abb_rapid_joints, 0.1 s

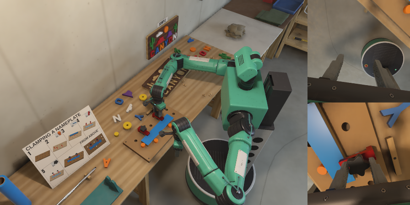R joints 84 15 -82 95 85 -96 31, 554 25 83, -1 1 -100, 74 -67 -1, 43. L joints 120 78 -98 129 -72 103 -130, 402 368 218, 1 2 -100, -4 -100 -2, 62. Torso joints 579. Base. Camera 428 1086 1397, 9 -66 -75, -99 -14 0
T_ROB_R: MoveAbsJ [83.8,15.2,-81.7,94.6,84.8,-96.5,31.1], vmax, fine, tool0;
T_ROB_R: g_MoveTo 42.9;
T_ROB_L: MoveAbsJ [120.1,77.6,-97.5,128.6,-72.3,103.4,-129.9], vmax, fine, tool0;
T_ROB_L: g_MoveTo 62.2;
Set_torso [578.8];
Set_base [0.0,0.0,0.0];

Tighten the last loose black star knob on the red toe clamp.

T_ROB_R: MoveAbsJ [82.9,15.4,-80.5,94.7,84.9,-97.5,58.9], vmax, fine, tool0;
T_ROB_R: g_MoveTo 33.3;
T_ROB_L: MoveAbsJ [120.1,77.6,-97.5,128.7,-72.3,103.4,-129.8], vmax, fine, tool0;
Set_base [-0.1,-0.2,0.0];
